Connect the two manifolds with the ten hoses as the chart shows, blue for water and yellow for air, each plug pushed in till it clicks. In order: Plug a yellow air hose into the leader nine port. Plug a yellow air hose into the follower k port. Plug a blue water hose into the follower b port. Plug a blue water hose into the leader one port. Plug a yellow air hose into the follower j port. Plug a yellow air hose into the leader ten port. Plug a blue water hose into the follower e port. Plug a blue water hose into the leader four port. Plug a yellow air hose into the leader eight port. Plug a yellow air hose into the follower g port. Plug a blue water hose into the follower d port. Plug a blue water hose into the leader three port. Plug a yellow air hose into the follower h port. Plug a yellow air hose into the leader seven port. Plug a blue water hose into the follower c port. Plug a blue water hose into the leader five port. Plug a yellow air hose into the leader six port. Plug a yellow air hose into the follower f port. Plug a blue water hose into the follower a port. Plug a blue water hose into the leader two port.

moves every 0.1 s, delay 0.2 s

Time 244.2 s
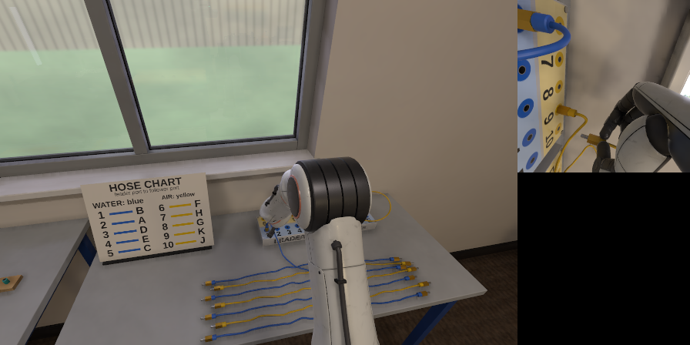C534 R546661440580545540457496590000t522552656i526578659m509564588r486562579l468560572e523554316

R501518499t502515493i499484490
R501513499t504516492i495485490
R501509499t505517491i500482488
R500506499t505518491i501481487
R500505499i500481487
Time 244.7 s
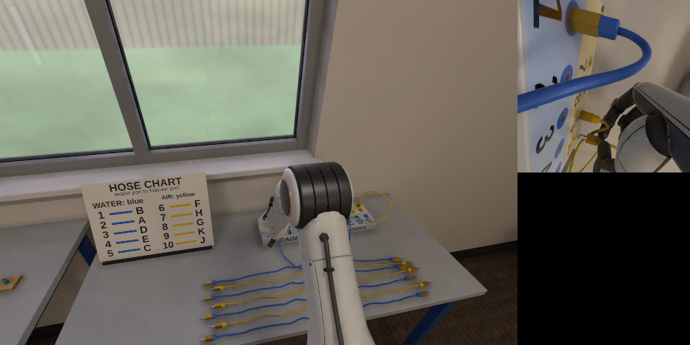C534 R547671441582540541457495590000t522553655i530577659m509564588r486562579l469560572e521561323

R500504499t506521489i503478485
Rt506524487i505477484
Rt506525486i504476483
Ri504476483
hold
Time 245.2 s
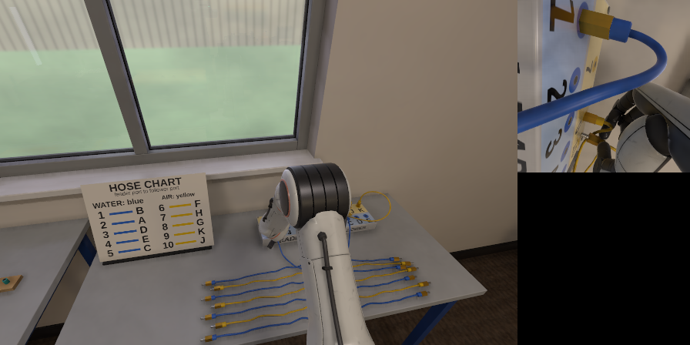C534 R547672441582540541457494590000t521552656i527578659m509564588r486562579l469560572e521562324

R501500498
R501498498
R501497497
R501498497
R500500497
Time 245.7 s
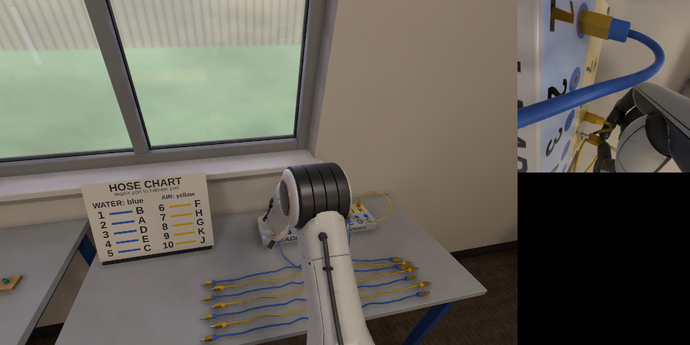C534 R547672441582540541457495590000t521552656i526578659m509564588r486562579l469560572e521561323

R500502498
hold
R501501499
R501503499
hold
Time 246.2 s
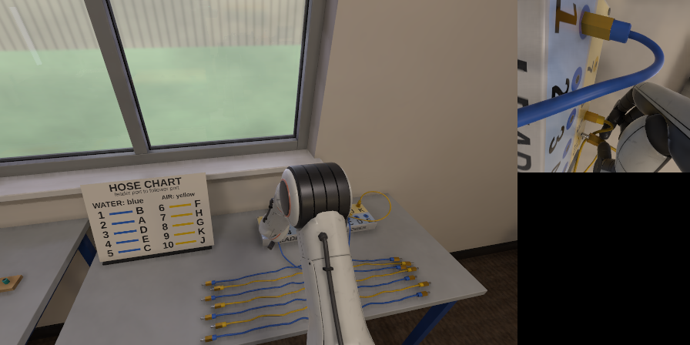C534 R547672440582540541457495590000t521552656i526578659m509564588r486562579l469560572e521561323

R500504498
hold
hold
R501500499
R501498499
R501498500
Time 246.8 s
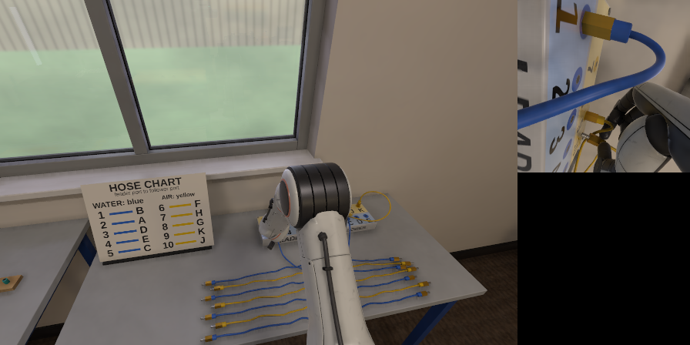C534 R547672441582540541457495590000t520552656i526578659m509564588r486562579l469560572e521561324

R501498501
R501500500
R501501499
R501502499
hold
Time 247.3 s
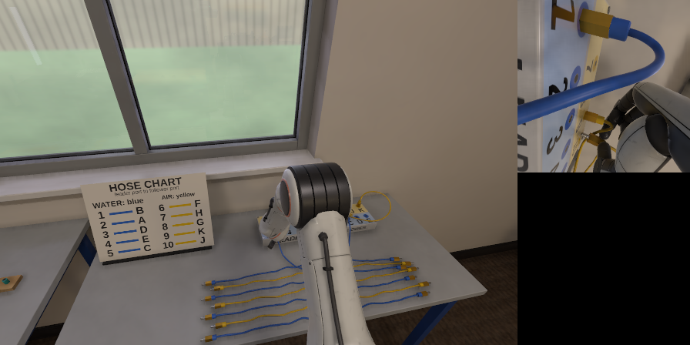C534 R547672441582540541457495590000t521552656i526578659m509564588r486562579l469560572e521561323

R501503499
R501504499
hold
R500504498
hold
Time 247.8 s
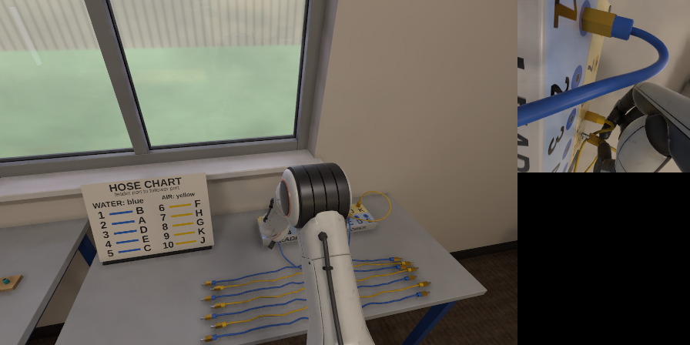C534 R547672441582540541457494590000t520552656i526578659m509564588r486562579l469560572e521562324

hold
R500501498
R500498498
R500498497
R499498496
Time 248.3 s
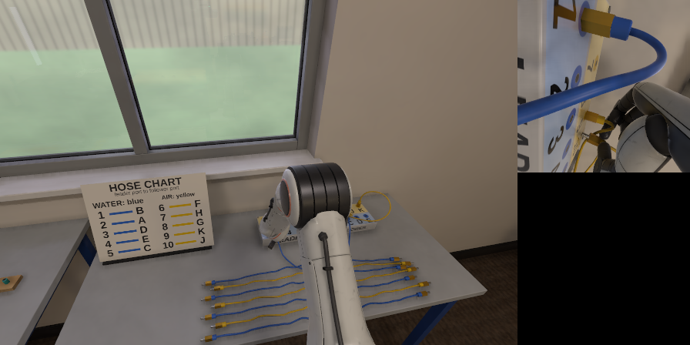C534 R547672441582540541457495590000t521552656i526578659m509564588r486562579l469560572e521561323

R499500497
R499501498
R500501499
R500502499
R500503499
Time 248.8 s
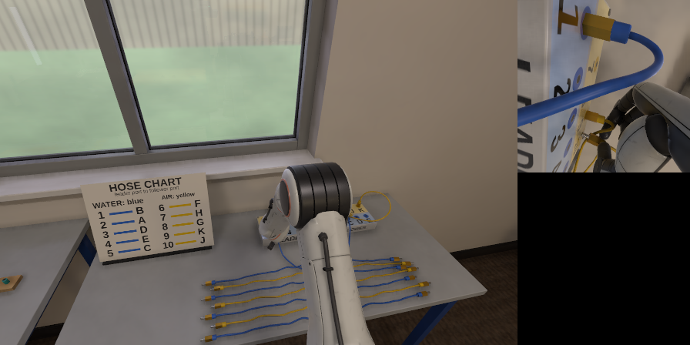C534 R547672440582540541457495590000t521552656i526578659m509564588r486562579l469560572e521561323

R500504499
hold
R500504498
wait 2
R500502499
R500500499
R500497499
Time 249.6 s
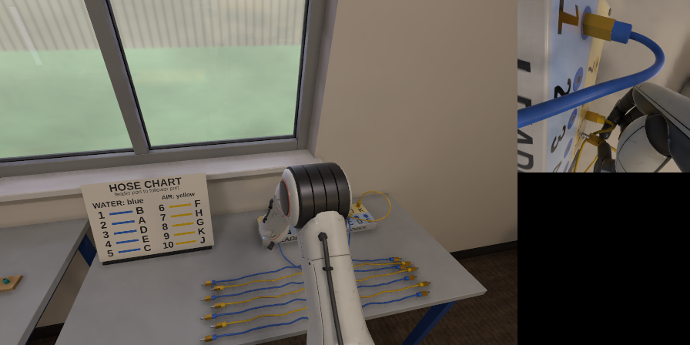C534 R547672440582540541457495590000t520552656i526578660m509564588r486562579l469560572e521561323

R500494499
R500489499
R500485499
R500480499
R500478499
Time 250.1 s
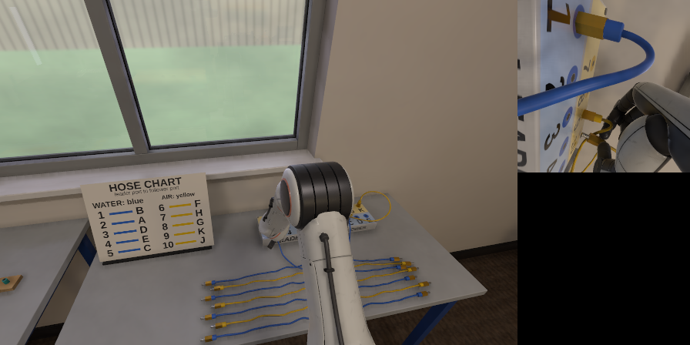C534 R547671440582540541457495590000t521552656i526578659m509564588r486562579l469560572e521560322

R501474500
R501473500
R501476499
R500482499
R500489499
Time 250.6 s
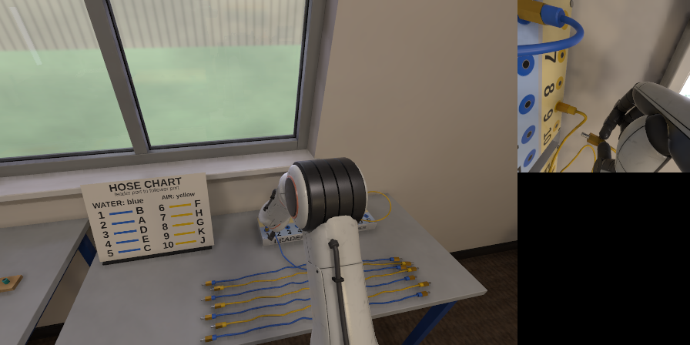C534 R547658440582540541457495590000t521552656i526578659m509564588r486562579l469560572e522554315

hold
hold
hold
R501487496500501500500
R501475492499503500500
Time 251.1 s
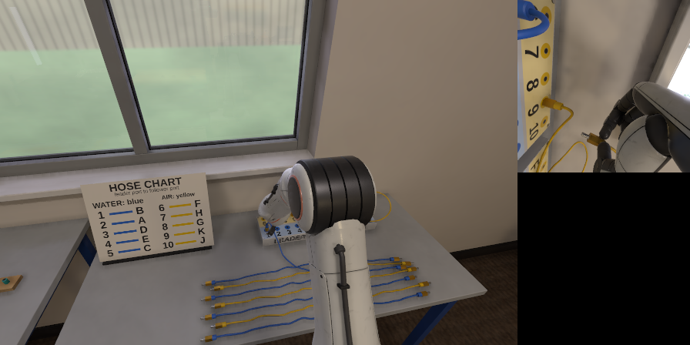C534 R547653440582540541457495590000t521552656i526578659m509564588r486562579l469560572e523551312

R502471484496508501500
R503476476492513503500
R502483473490514505500
R502490473488513506500
R503494475487511508500
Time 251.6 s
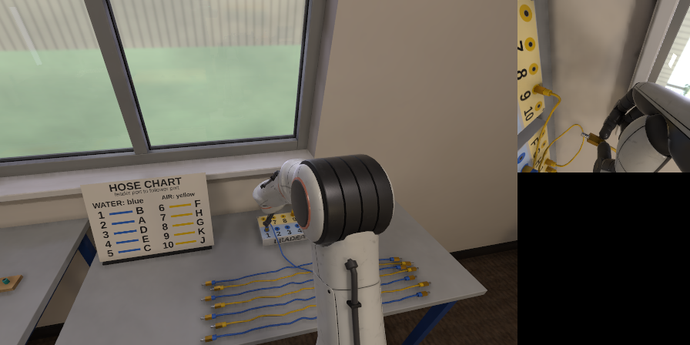C534 R548642431585545527470501595000t521552656i526578659m509564588r486562579l469560572e523546304

R503497477487510510500
R503497479488509511500
R503499479488508513500
R503499480489507514500
R504499481489506515500
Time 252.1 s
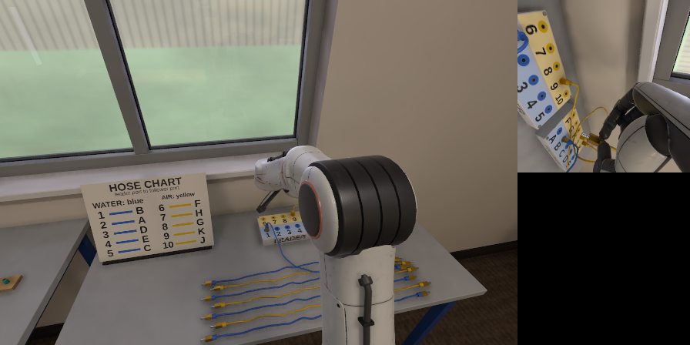C534 R549641418580559502484518597000t521552656i526578659m509564588r486562579l469560572e524543297

R504501482490504516500
R504502483491504517500
R503505483492504517500
R503507484492503517500
R504509486493502518500
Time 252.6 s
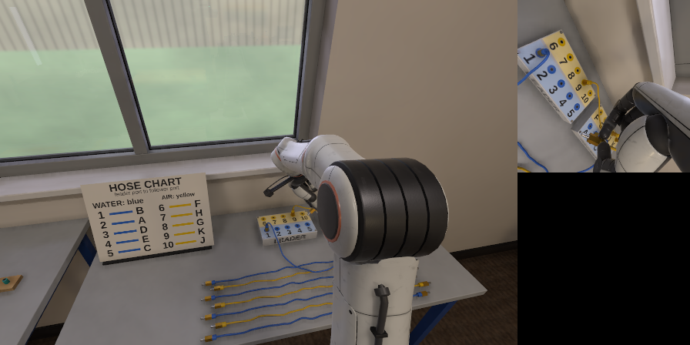C534 R550643406558579481485533593000t521552656i526578659m509564588r486562579l469560572e529541294

R504511489495502518500
R504513490496502518500
R503514491496502519500
R503514492498502519500
R503516492499503519500
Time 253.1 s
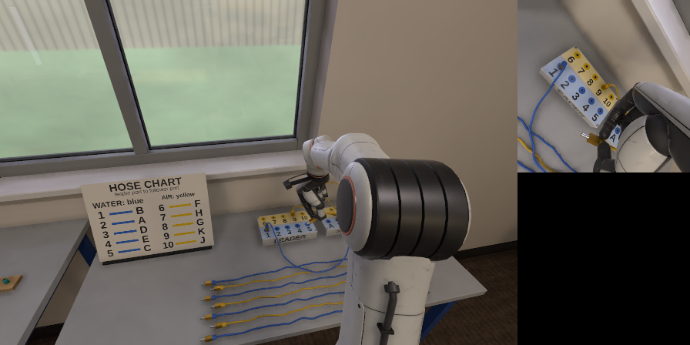C534 R550650399531591470476537590000t521552656i526578659m509564588r486562579l469560572e534541294

R503516492500503519500
R503517494501504519500
R503517494502504518500
R503518494503505518500
R503519494505506518500
